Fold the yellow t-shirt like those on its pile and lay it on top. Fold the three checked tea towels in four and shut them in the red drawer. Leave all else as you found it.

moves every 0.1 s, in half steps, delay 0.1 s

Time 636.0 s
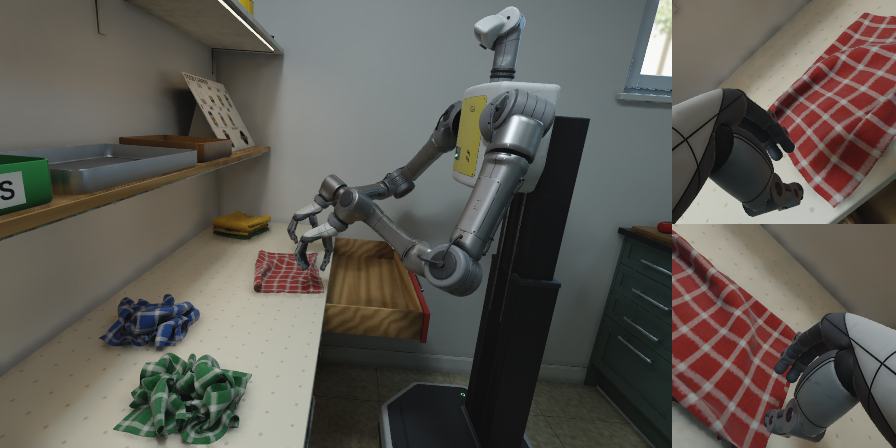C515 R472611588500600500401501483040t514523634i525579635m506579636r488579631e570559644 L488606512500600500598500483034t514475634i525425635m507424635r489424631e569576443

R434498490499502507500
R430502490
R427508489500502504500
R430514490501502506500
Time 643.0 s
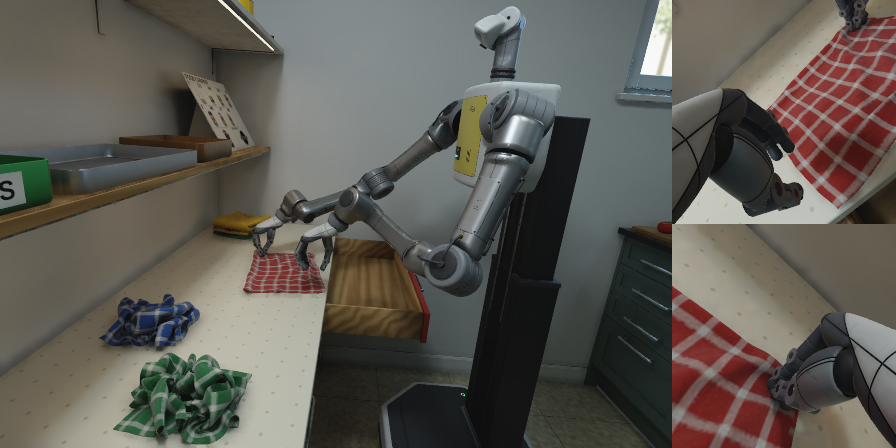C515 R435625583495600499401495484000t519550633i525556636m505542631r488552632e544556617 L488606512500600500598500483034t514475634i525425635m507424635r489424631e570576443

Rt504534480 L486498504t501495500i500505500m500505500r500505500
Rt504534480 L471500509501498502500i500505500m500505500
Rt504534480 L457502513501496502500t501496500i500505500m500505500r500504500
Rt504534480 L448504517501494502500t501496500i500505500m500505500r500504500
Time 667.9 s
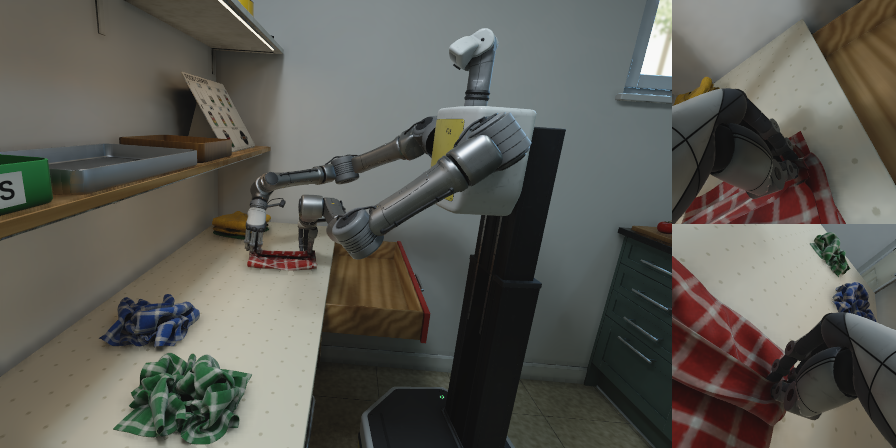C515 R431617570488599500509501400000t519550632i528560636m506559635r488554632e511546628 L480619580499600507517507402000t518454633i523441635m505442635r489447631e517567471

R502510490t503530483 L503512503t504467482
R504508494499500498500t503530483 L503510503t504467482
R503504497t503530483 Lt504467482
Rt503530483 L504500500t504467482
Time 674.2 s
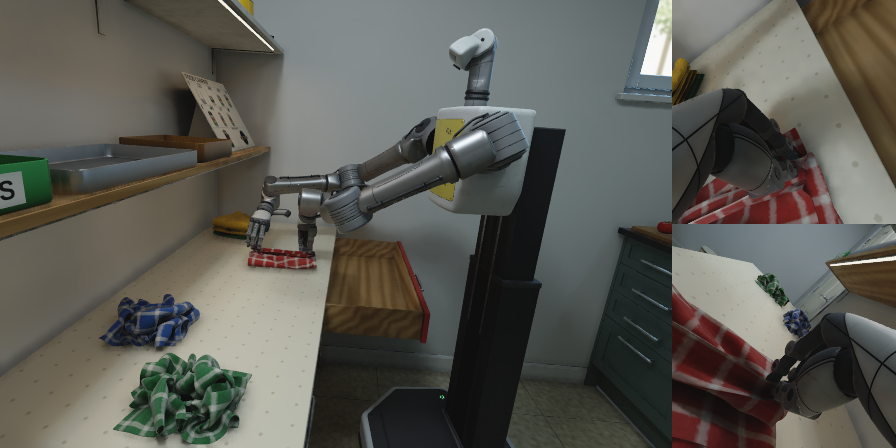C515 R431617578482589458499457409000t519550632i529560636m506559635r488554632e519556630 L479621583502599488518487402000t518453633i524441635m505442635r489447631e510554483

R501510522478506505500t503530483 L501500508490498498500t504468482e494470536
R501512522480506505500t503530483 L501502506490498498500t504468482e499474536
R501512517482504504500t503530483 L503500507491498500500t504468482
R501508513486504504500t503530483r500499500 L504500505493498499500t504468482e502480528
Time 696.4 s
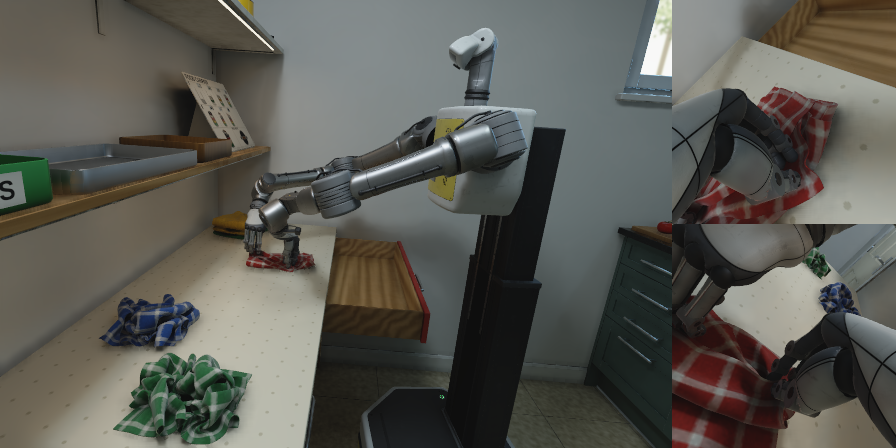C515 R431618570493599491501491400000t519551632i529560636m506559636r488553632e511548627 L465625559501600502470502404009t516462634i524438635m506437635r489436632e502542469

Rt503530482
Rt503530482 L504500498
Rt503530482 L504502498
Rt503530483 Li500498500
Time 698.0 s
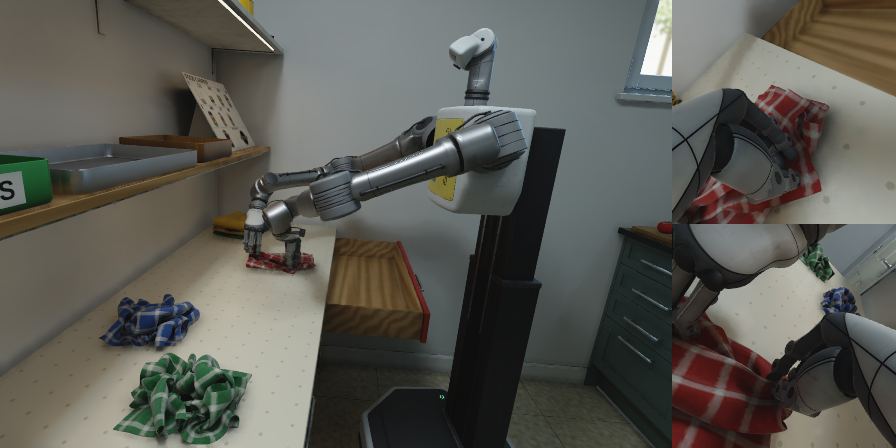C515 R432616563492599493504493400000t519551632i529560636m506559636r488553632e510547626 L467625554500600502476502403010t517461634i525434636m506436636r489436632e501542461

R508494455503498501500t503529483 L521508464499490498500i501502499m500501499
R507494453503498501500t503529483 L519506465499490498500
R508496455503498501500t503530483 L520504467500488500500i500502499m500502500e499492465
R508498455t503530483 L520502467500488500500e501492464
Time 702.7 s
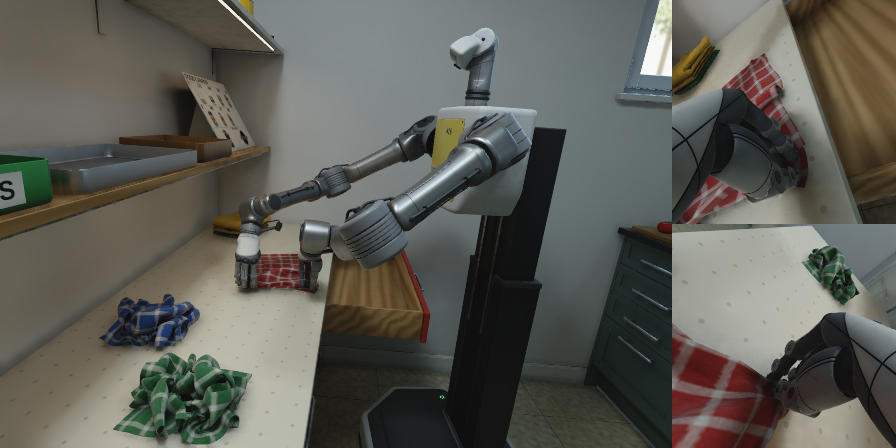C515 R439623510491600498510499401000t519551632i529560636m506559635r488553632e501554593 L487625516499600502517502402005t517460634i525438636m506439635r489444631e519549412

Rt503529483 L505502496
Rt503529483
Rt503529483
Rt503529483
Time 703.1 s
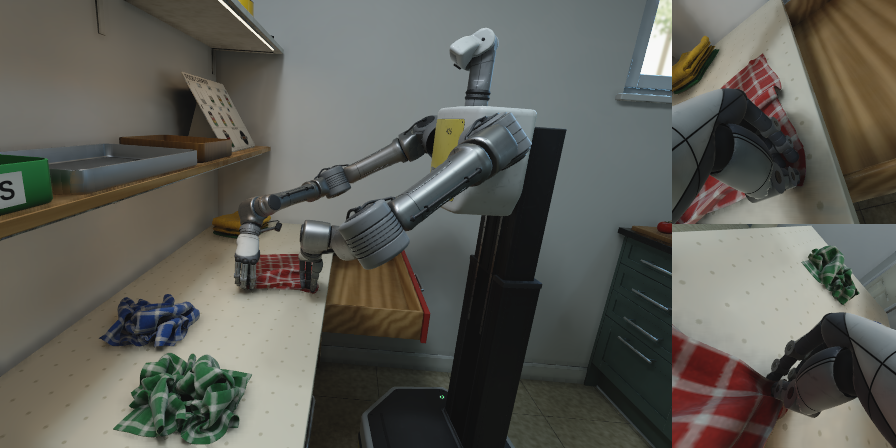C515 R439623510491600498510499401000t519551632i529560636m506559635r488553632e501554593 L487625516500600502518502402005t517460634i525438636m506439635r489444631e519549411

Rt503528484i492478490r500501500
Rt500513493i494488495m501497497r500508501
Rt497488500i496505498m501510499r500518501
Rt496474502i499515499m501517500r500521500
Rt495471503i498515500m500517501
Rt496476502i499513501m500512501r500508499
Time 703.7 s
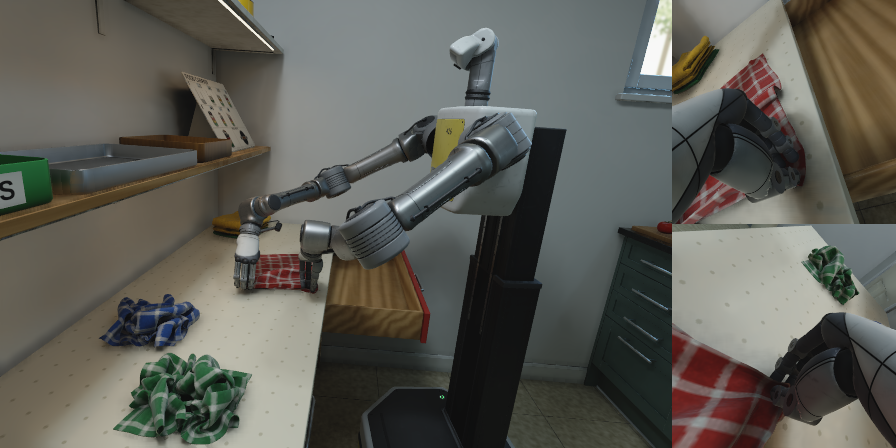C515 R438623510491600498510499401009t517542632i525566635m507568635r488569632e501554593 L487625516500600502518502402005t517460634i525438636m506439635r489444631e519549411

Rt499493500i499504500m500503500
Rt500501500i500499500
Rm500498500
Ri500499500
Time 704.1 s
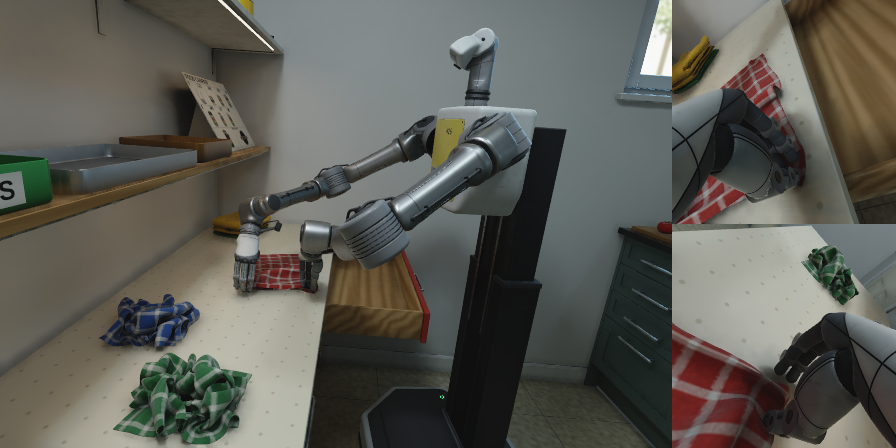C515 R438623509491600498510499401039t514522634i525578635m507578635r488577631e501554593 L487625516500600502518502402005t517460634i525438636m506439635r489444631e519549411

Rt500501500
hold
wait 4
R503484501 L504492500
R503470503 L505482502t500502500i500500499m500499500r500497500
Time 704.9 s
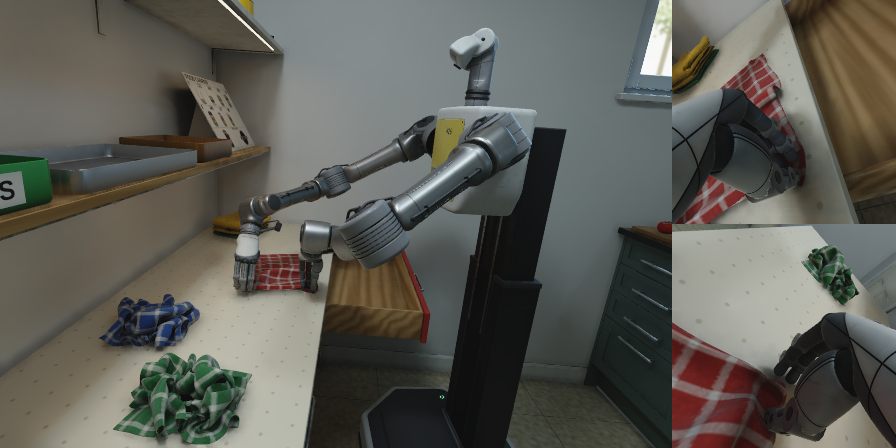C515 R438623510491600498510499401036t514524634i525576635m507577635r488577631e501554593 L487625516500600502518502402005t517460634i525438636m506439635r489444631e519549411

R501462506 L502474505t499504500i500497499m500497500r500492500
R500462513502498499500 L502474510t499504500i500495500m500496500r500490500
R499466531e489474520 L499480518500498500500
R496468548501498497500 L497486523
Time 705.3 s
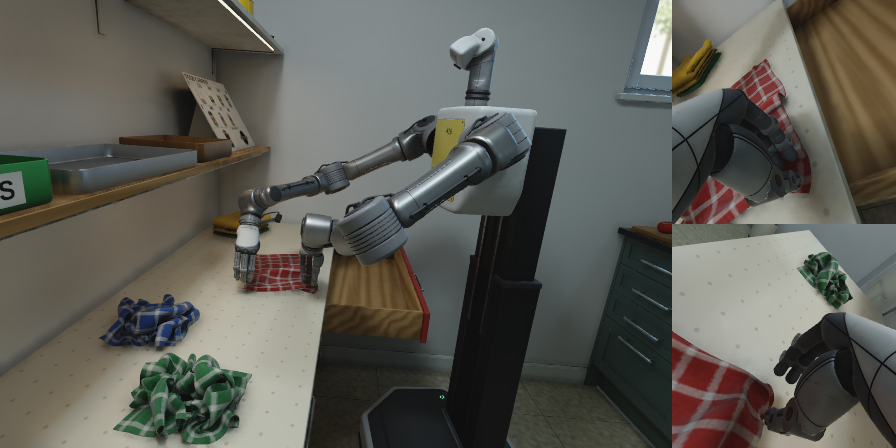C515 R438616512491600499511500401036t514524634i525577635m507577635r488577631e500551596 L488621517500600501518502402012t516464634i525436635m506435635r489436631e519547411

R494474564 L495490527498498501500
R493480571501498497500 L495492528500496500500
R493488571 L496496530500496500500
R493494567504500498500 L495498527
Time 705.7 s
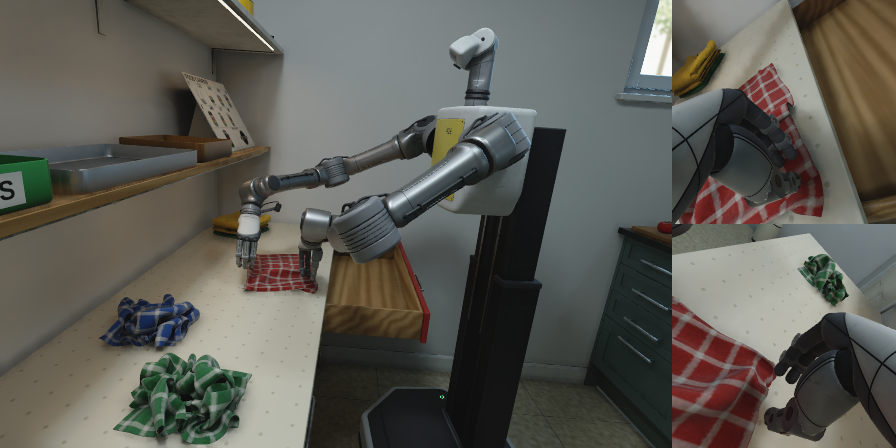C515 R436611526492600499512500401036t514524634i525577635m507577635r488577631e500547605 L486619523500600501520501402013t516464634i525435635m506435635r489434631e516548415

R494496564 L495502527501496502500
R495498562501500497500 L496506526
R496502554 L498508525500496500500
R496502548 L498508521
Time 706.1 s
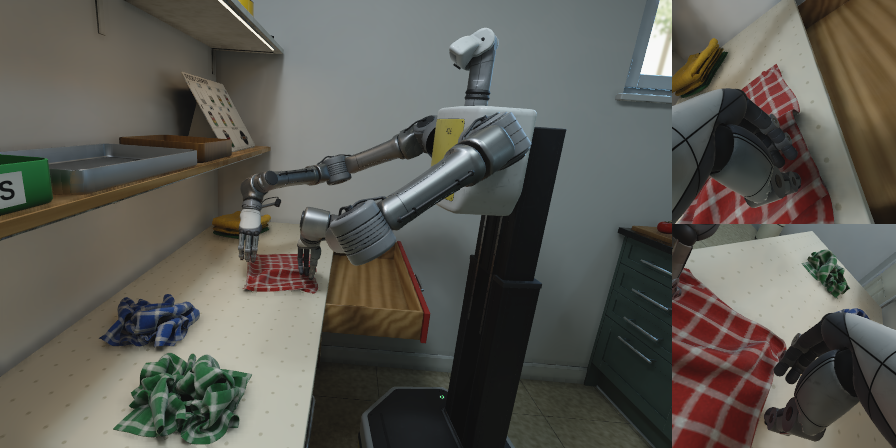C515 R435611539494600500512501401036t514524634i525577635m507577635r488577631e502545613 L485620529500600501522501403013t516464634i525435635m506434635r489434631e515551421

R497502537501500497500 L499508516
R498500525 L500506509501498502500
R501500511 L502502504
hold
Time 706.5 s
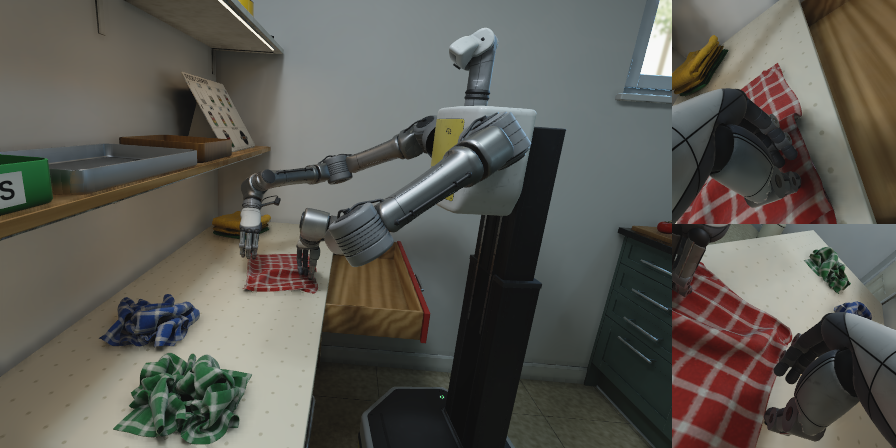C515 R434612547495600500512501401036t514524634i525577635m507577635r488577631e503545616 L484622532500600501524501403013t516464634i525435635m506434635r489434631e515553424

hold
hold
hold
R502496499
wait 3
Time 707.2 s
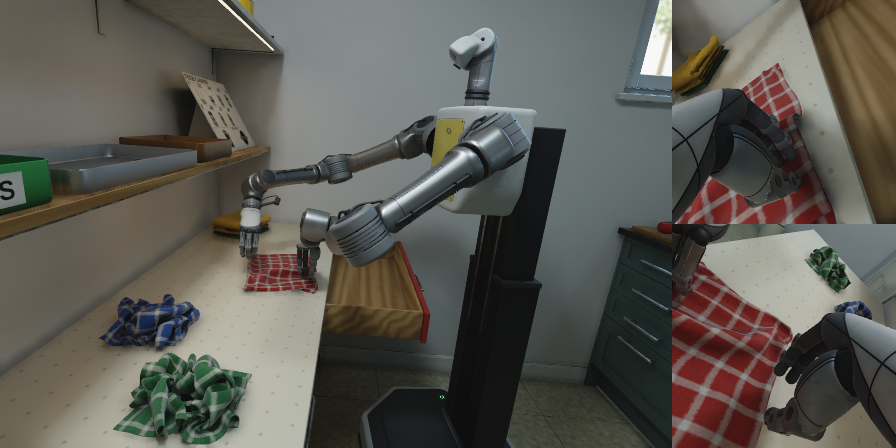C515 R434612547495600500512501401036t514524634i525577635m507577635r488577631e503545616 L484622532500600501524501403013t516464634i525435635m506434635r489434631e515554425

L502504499
L502512499
L502516499
L502514499
L502510499
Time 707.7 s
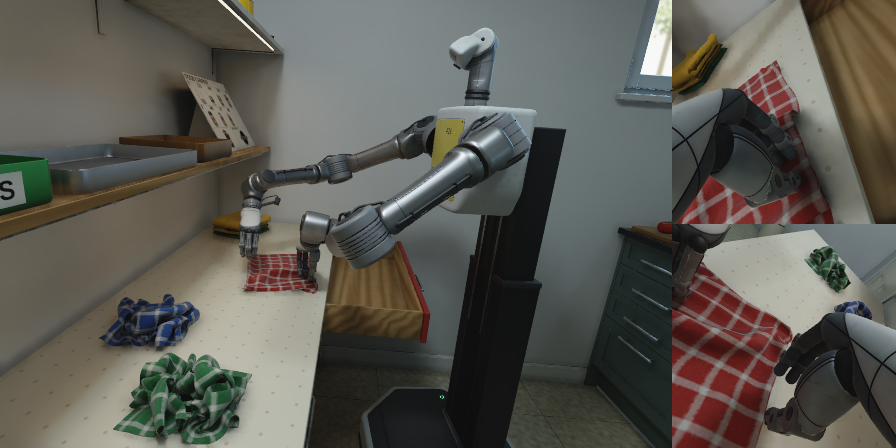C515 R434612547495600500512501401036t514524634i525577635m507577635r488577631e503545616 L484624532500600501524501403013t516464634i525435635m506434635r489434631e516555425

hold
L502504499
hold
hold
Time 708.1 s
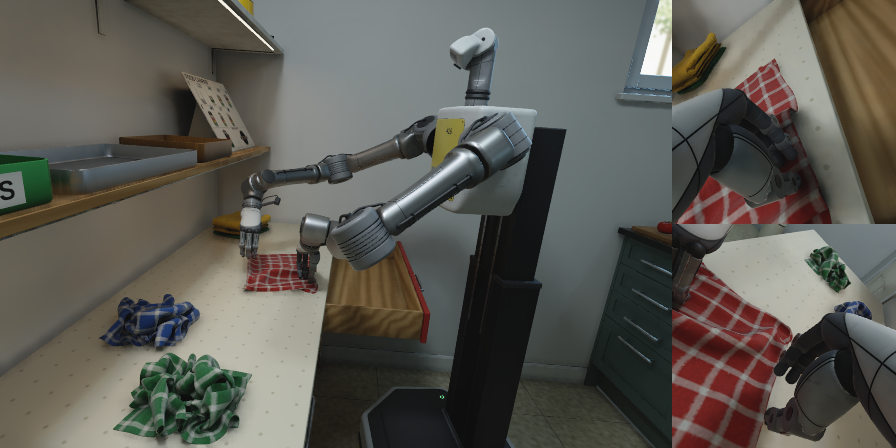C515 R434612547495600500512501401036t514524634i525577635m507577635r488577631e503545616 L484625532499600501524501403014t516465634i525435635m506435635r489434631e516556426

L501502497
Li500498501
hold
Lt500500501
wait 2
L502504495
L502502490
L501502484t500501500
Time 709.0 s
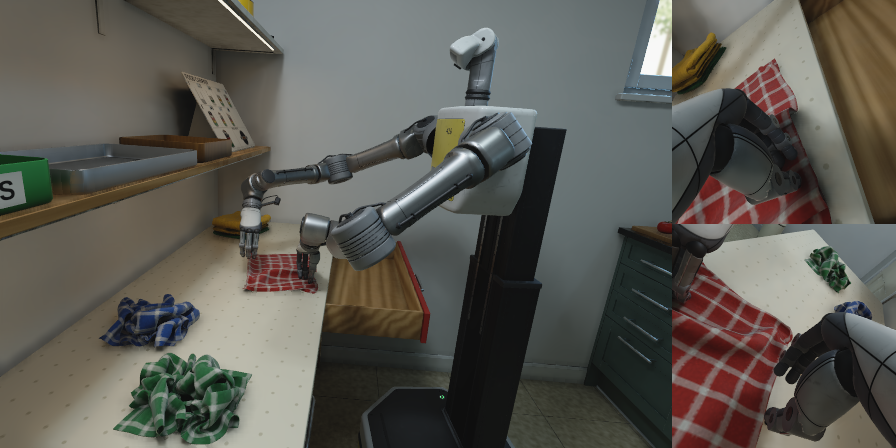C515 R434612547495600500512501401036t514524634i525577635m507577635r488577631e503545616 L484625532499600501524501403013t516463635i525434636m506435635r489434631e516555425

L502504475t500502500
L501504469
L503504468t500502500i500503499
L503504468i500504499
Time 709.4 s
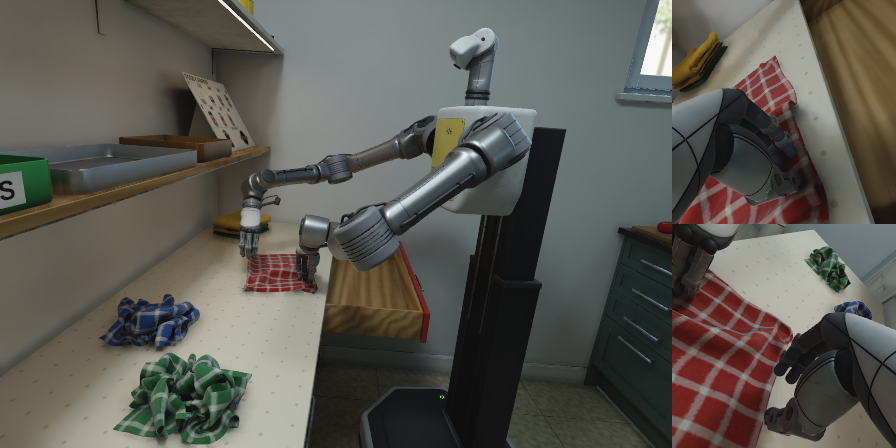C515 R434612547495600500512501401036t514524634i525577635m507577635r488577631e503545616 L484625527499600502524502403015t516464635i525431636m506434635r489434631e517554422

L503504468
L502502471i499504499
L503502479
L502504486i499504499
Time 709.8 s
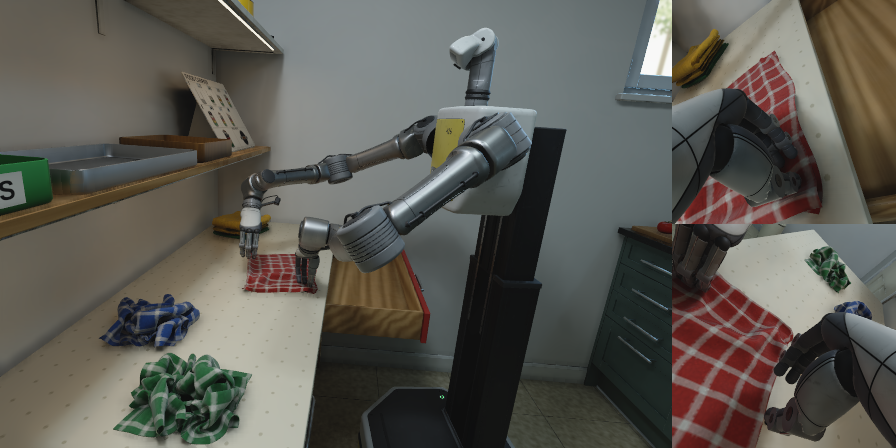C515 R434612547495600500512501401036t514524634i525577635m507577635r488577631e503545616 L484625522499600502524502403014t516464634i525434636m506434635r489434631e519553417

hold
L502502495t499503500i500502499
Lt499504500
hold
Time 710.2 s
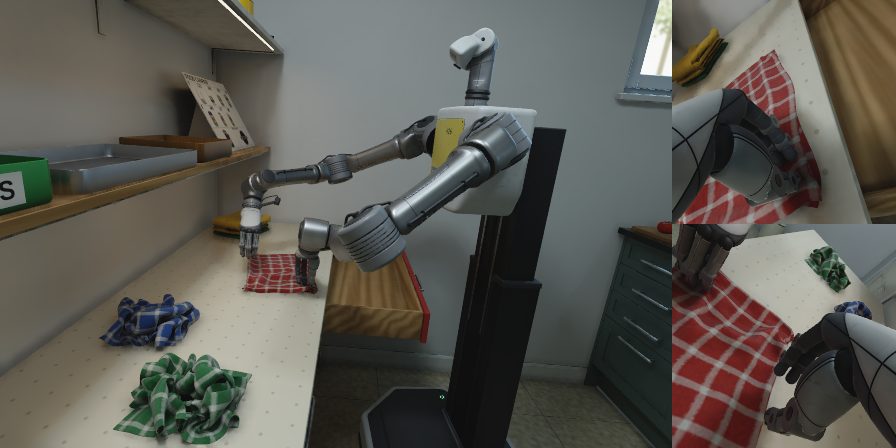C515 R434612547495600500512501401036t514524634i525577635m507577635r488577631e503545616 L484625521499600502524502403012t516463634i525436635m506435635r489434631e519552416

Lt499504501
Lt499505501i500500499r500501500
R505500496 L501490497t499506501i500497500m500498500r500498500
R506504493 L501474497500498500500t498509501i500492501m500493501r500493501
R509506491 L499466498500490500500t498510500i500488501m500489500r500489500
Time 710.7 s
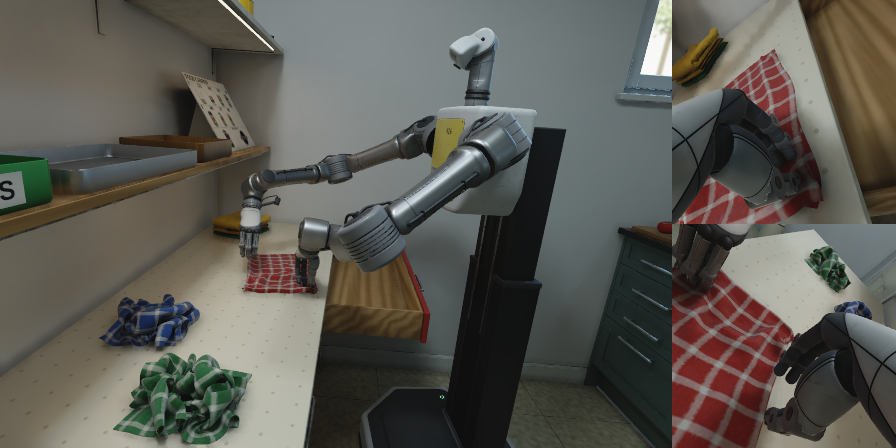C515 R434612547495600500512501401036t514524634i525577635m507577635r488577631e503545616 L484625520500600501524501403015t516466634i525435634m506434635r489434631e519552416

R509506491 L499468503500482500500i500490501m500490500r500490500
R510506493498498501500 L501474511500474500500t499504500
R508506494 L502478519500468500500m500498500
R508506494500498500500 L502482528500464500500
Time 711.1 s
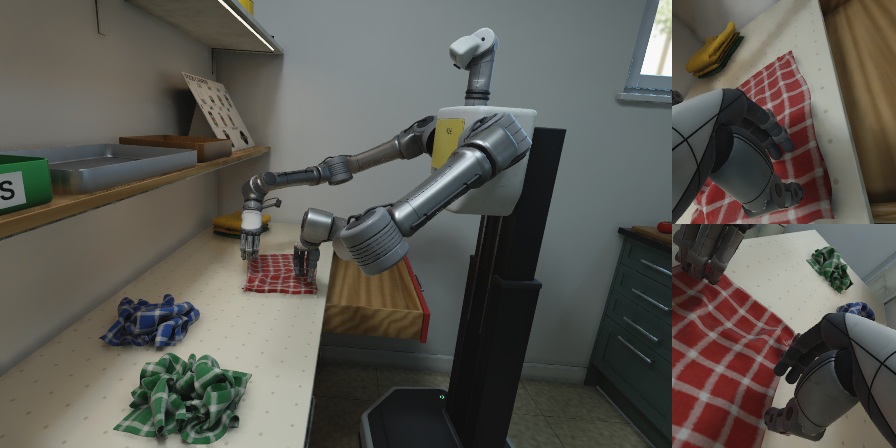C515 R435613545495600500512501401036t514524634i525577635m507577635r488577631e504546616 L483618521500600501536501407036t514475634i525423635m506423635r489422631e521554415

R508506494 L500482533498464501500
R506506495501498497500 L501486537499464503500
R506506495 L502488539499462503500
R506504495500498500500 L501492537501462502500
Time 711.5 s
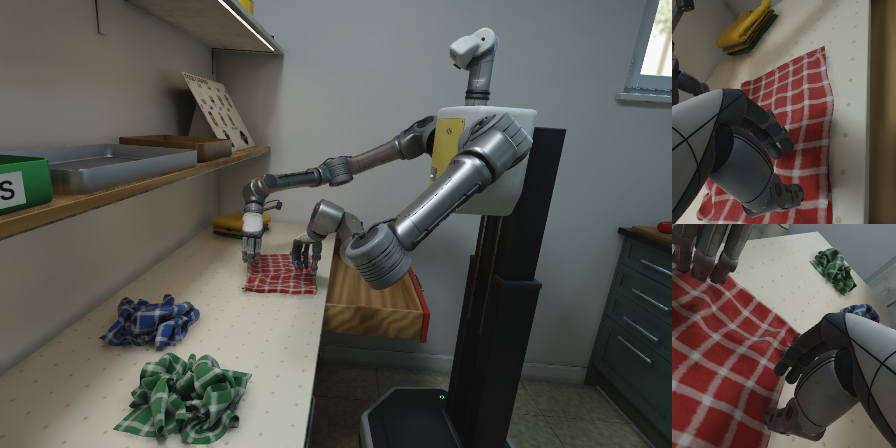C515 R436615544496600500514501401036t514524634i525577635m507577635r488577631e504547615 L483615528499600501560501420037t514476634i525423636m506422635r489422631e524564422

R507504497500498500500 L501494535501464502500
R507506497500498500500 L502496532498464501500e507532558
R506506495500498500500 L500498529498464501500e507528558
R506506495 L499500527499464503500e510528557
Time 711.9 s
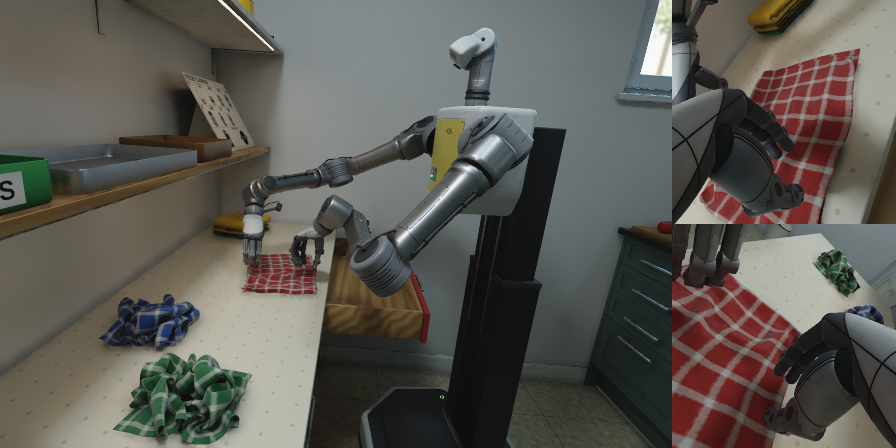C515 R437617543496600500515500401036t514524634i525577635m507577635r488577631e504548614 L483614535499600501580501440037t514476634i525423636m506422635r489421631e527573434

R506504495 L498502525499462503500e512526560
R506504495 L500504524498462501500e510522561
R506504495500498500500 L498504525500464500500
R506506495 L498506525501464502500
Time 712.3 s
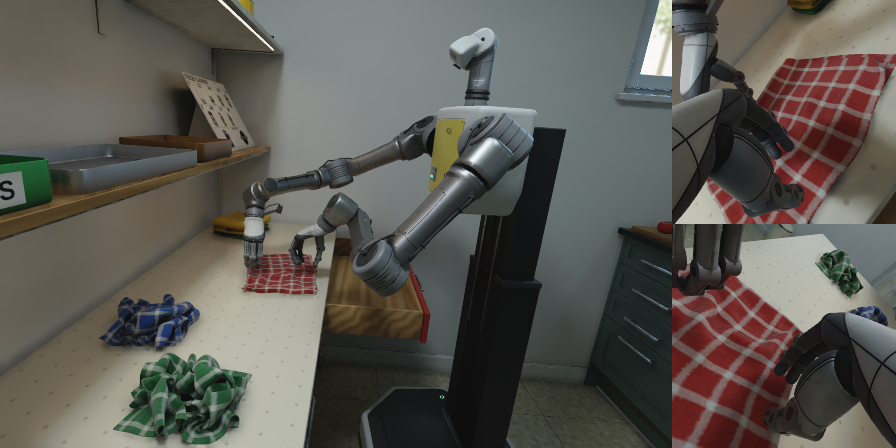C515 R438618542496600500516500401036t514524634i525577635m507577635r488577631e504549613 L482614541499600500593501464037t514476634i525423636m506422635r489421631e530579447

R505504496 L497508523499464503500
R505504496 L498508521498468501500
R505504496 L498508519498470501500
L499506512498476501500
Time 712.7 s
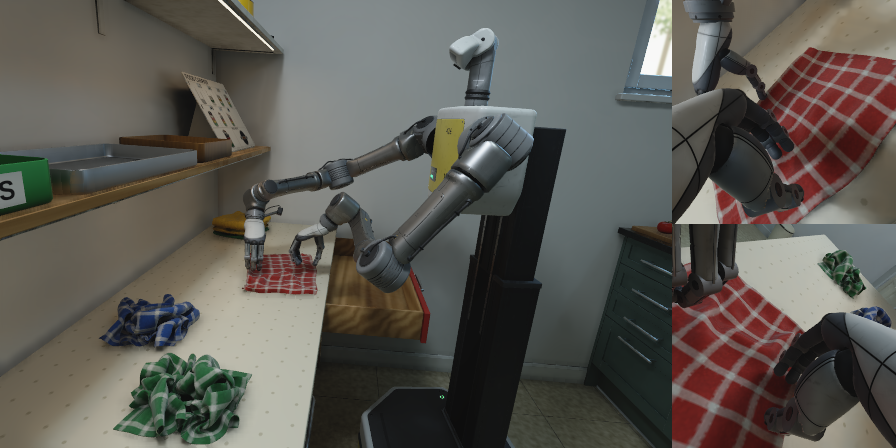C515 R439620542496600500517500401036t514524634i525577635m507577635r488577631e504550613 L481616546499600500599501490037t514476634i525423636m506422635r489421631e533583460

R504500498 L499504507498484501500
L502502504501492502500
L503500501
hold
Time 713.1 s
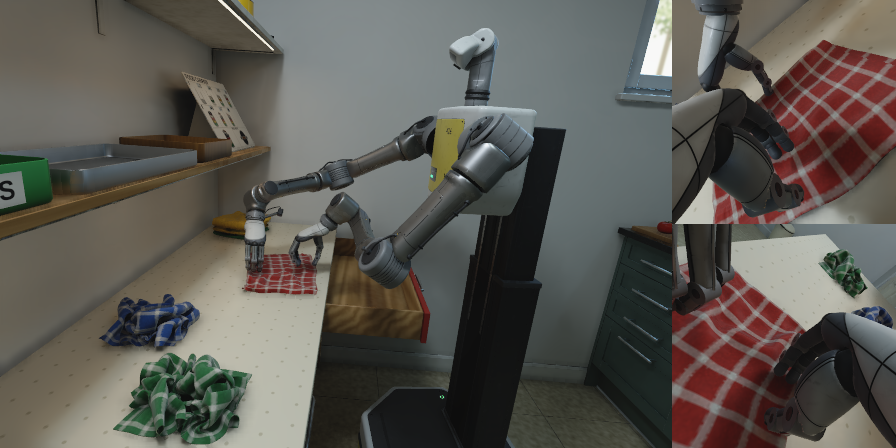C515 R439621542496600500517500401036t514524634i525577635m507577635r488577631e504550613 L480617548498600499600502503037t514476634i525423636m506422635r489421631e535584466

hold
hold
R504508498
R501520497
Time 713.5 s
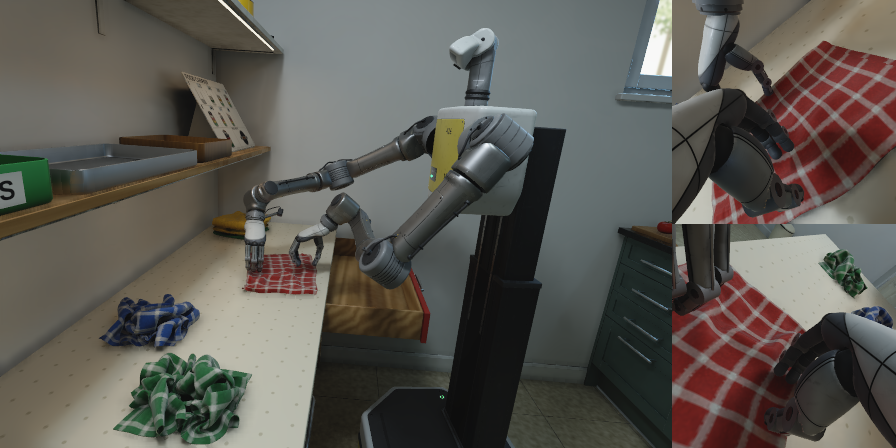C515 R439621542496600500517500401036t514524634i525577635m507577635r488577631e504550613 L480617548498600500600502503037t514476634i525423636m506422635r489421631e535584466

R501522497
R502518499
R502514499
Rr500503501
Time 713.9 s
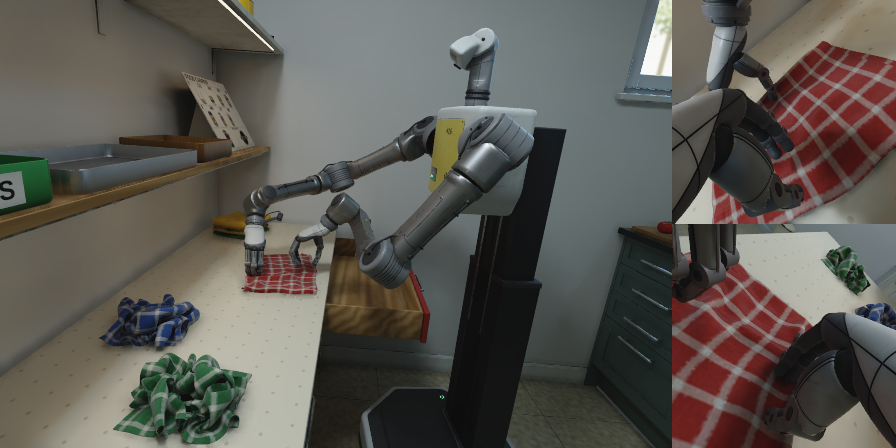C515 R439625541496600499516500401036t514524634i525577635m507577635r489575631e505552611 L480617548498600500600502503037t514476634i525423636m506422635r489421631e535584466

hold
R502502499t500501500
Rr500501500
hold
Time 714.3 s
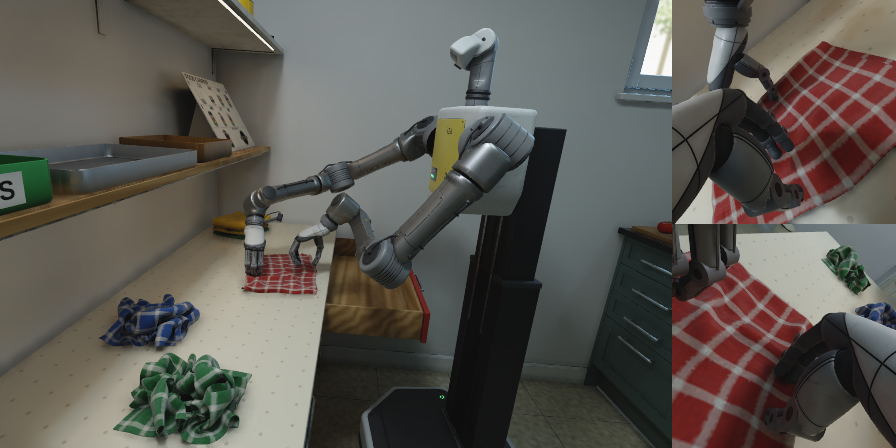C515 R439625541497600499516500401036t514524634i525576635m507577635r489577631e505552610 L480617548498600500600502503037t514476634i525423636m506422635r489421631e535584466

Rt500501500
hold
hold
Rt500501500
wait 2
R497502499
R490502498r501500500
R485502496t500501500
R485502496
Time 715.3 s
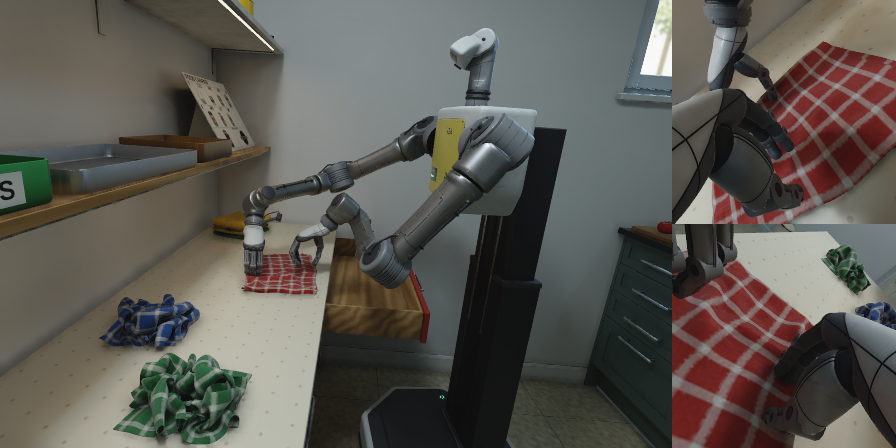C515 R438625541497600499517500401035t514525634i525576635m507577635r489578631e504552609 L480617548498600500600502503037t514476634i525423636m506422635r489421631e535584466

R485502496i500501501r500499500
R487502495r499499500
R491502495
R495502498t500499500
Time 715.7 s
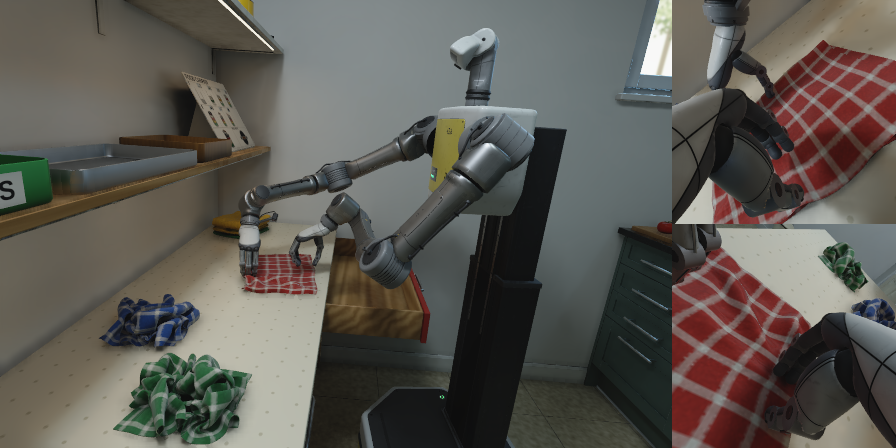C515 R434625540497600499517500401034t515526634i525576636m507577635r489577631e502551605 L480617548498600500600502503037t514476634i525423636m506422635r489421631e535584466

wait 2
Rt500499500
Ri499502500
R500502500
R497502499t500499500
R493502499
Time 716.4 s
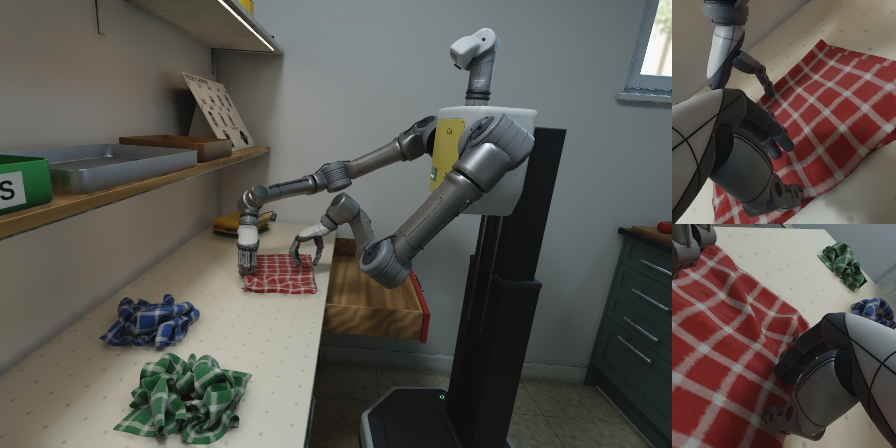C515 R434625540497600499517500401035t514525634i525577636m507577635r488577631e502551604 L480617548498600500600502503037t514476634i525423636m506422635r489421631e535584466

R488500497
R487500495
R489502496
R495500498i499500500m500501500
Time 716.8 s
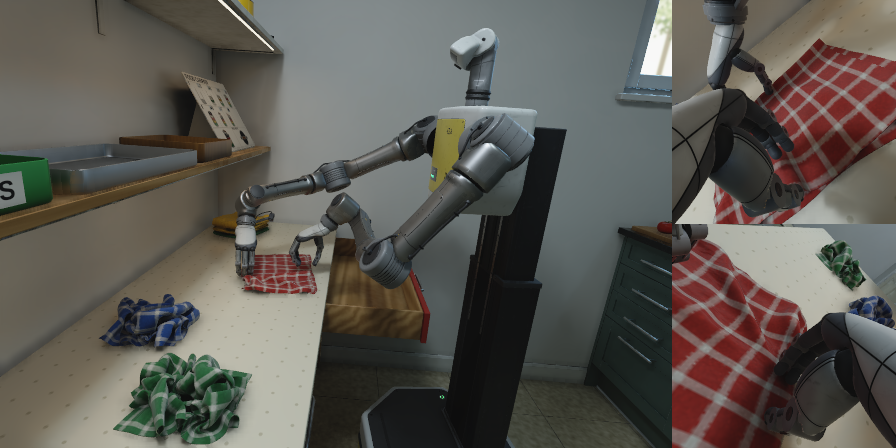C515 R431625540497600499517500401036t514525634i525578636m507576635r488577631e500550601 L480617548498600500600502503037t514476634i525423636m506422635r489421631e535584466

Rm500502500
hold
Ri500499499
hold
Rm500502501 L501500497
Ri500499500 L499504498
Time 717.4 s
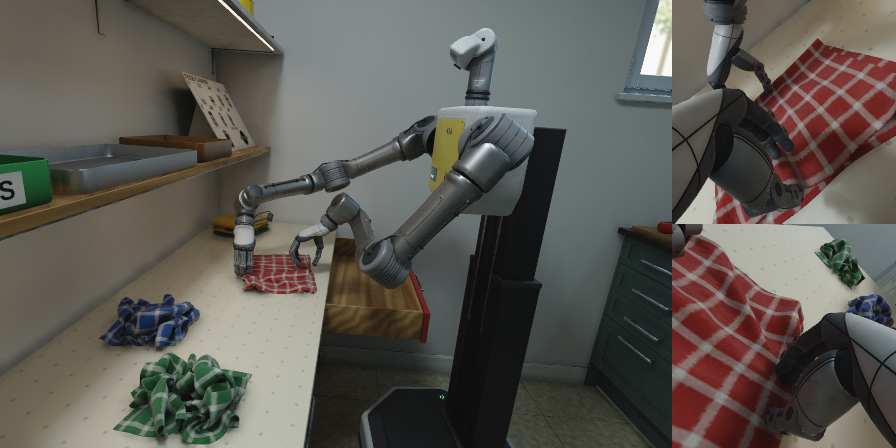C515 R430625540497600499517500401036t514525634i524577635m507576635r488577631e500550600 L480617548498600500600502503037t514476634i525423636m506422635r489421631e535584466

Rt500502500i500500501m500501501r500498500 L499508498500498500500
Rt500507499i500498500m500499500r500496500 L499510498
Rt501508499i500497500m500498500r500496500 L497512499500498500500
Rt500505499r500496500 L497514499
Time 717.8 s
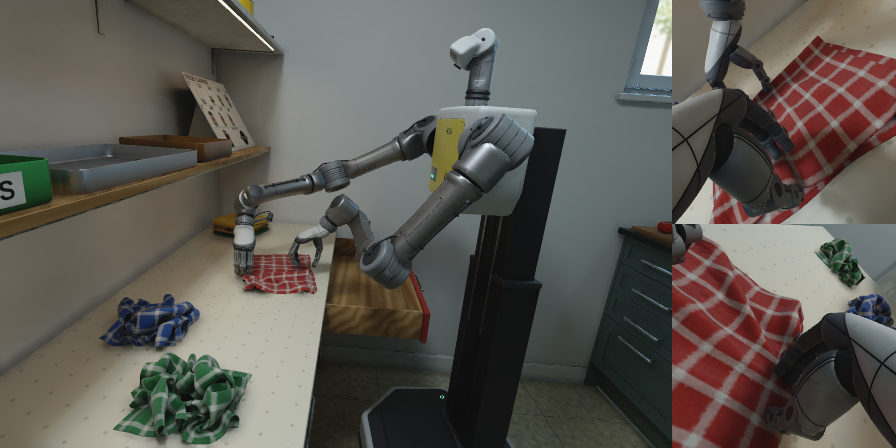C515 R430625540497600500516500401033t515527634i525577635m507576635r488575631e500550601 L480619548498600500600502504037t514476634i525423636m506422635r489421631e535584467

R502500499t500501500 L497512499e496496500
Rr500498500 L499508498500498500500e495496498
Rt499498501i500499500
Rr500499500 L502500499
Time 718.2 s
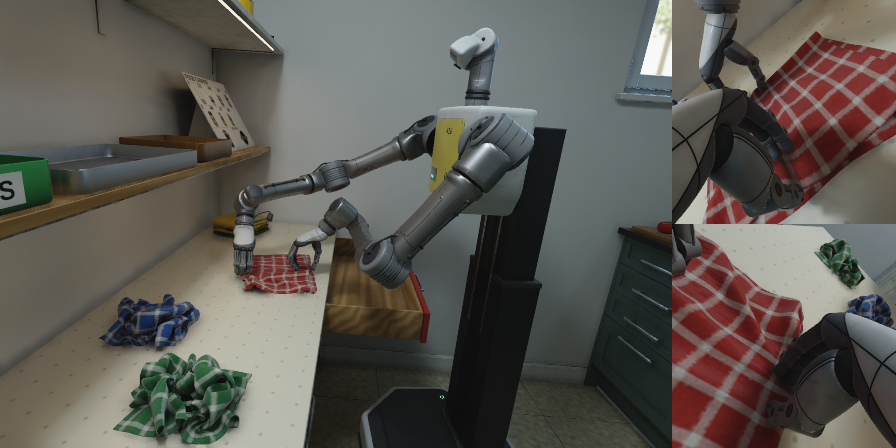C515 R430625540497600499517500401027t515531633i525576635m507574635r489571631e500550600 L479622548498600499600502505037t514476634i525423636m506422635r489421631e535584467

Rr500499500
Rm500499500r500499500
Rr500499500
L501504497
R502502499r500499500 L501512497
R502504499 L501516497
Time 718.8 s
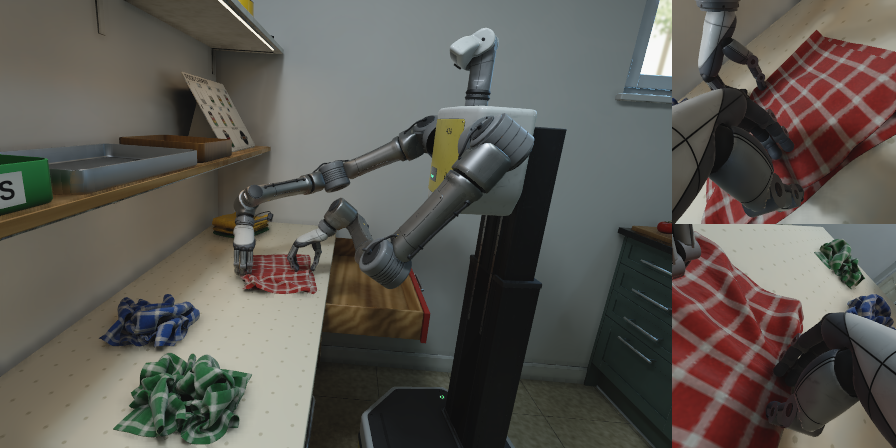C515 R430625540497600499517500401028t515531634i525576635m507573635r489569631e500550600 L479622548498600499600502505037t514476634i525423636m506422635r489421631e535584467

L502516499
L502514499
L501510497
hold
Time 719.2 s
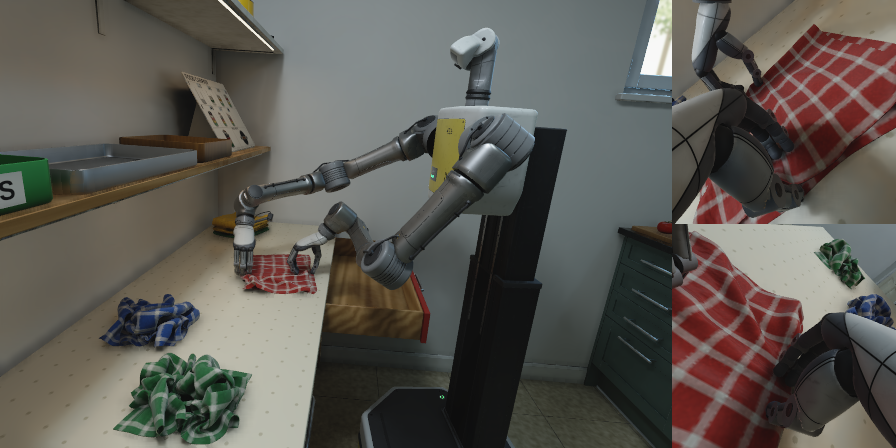C515 R430625540496600499517500401028t515530634i525576635m507573635r489569631e500550600 L479625548498600499600502505038t514476634i525423636m506422635r489421631e536584467

R501504502i500499500 L500508500
L500506500500500500500
L502504499
hold
hold
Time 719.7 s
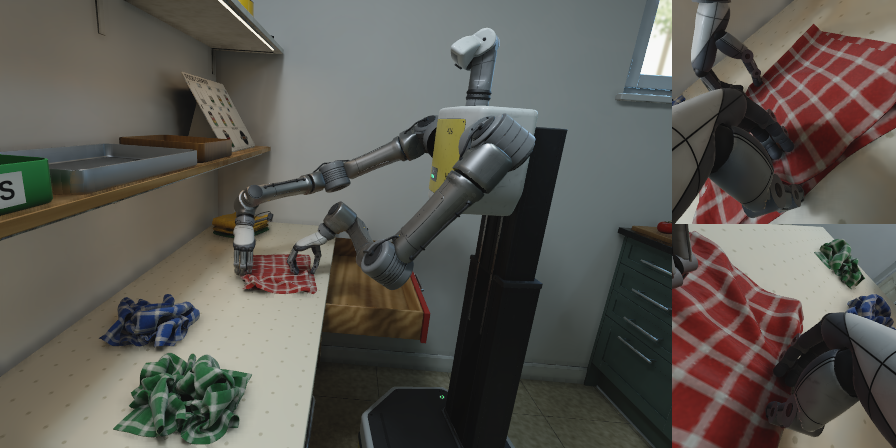C515 R430625540497600499517500401028t515530634i525575635m507573635r489569631e500550600 L479625548499600500600501505038t514476634i525423635m506422635r489421631e536584467

Rt500501500i500498500m500499500 Lt500498500i500501500m500501500r500501500
Rt501512497i499492498m500496499 L499504498t501495500i500505500m500504500r500505500
Rt502526491i498484496m500492498 L497504497t501491500i500509500m500508500r500508500
Rt504535484i498478493m499489496r500499500 L495504498t502489500i500511500m500510500r500510500
Rt502526487i498483494m499491497r500498500 L496506500t502488500i500513500m500511500r500511500
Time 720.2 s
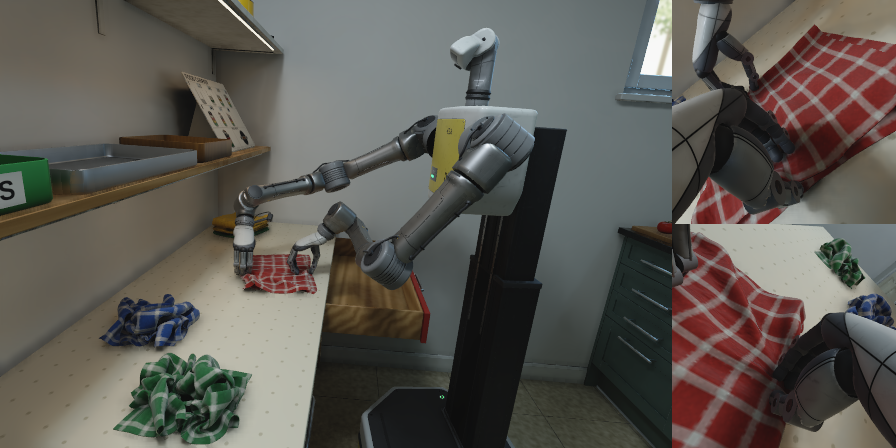C515 R430626540497600499517500401002t519547629i524566633m507567633r489569631e500550600 L478625548498600500600502505028t515471634i525427636m506428635r489428631e536584467

R503502501t500516492i499486495m500493498r500497500 L497506499t500494498i500506498m500501499r500506500
Rt500514494r500497500 L499506498t502478493i499515495m500506498r500506500
Rt500515493i498484495m500497500r500497500 L497504499t504466485i497522491m500510496r500505500
Rt500516492i498482494m500496500r500496500 L495502498t504466484i497523491m500512496
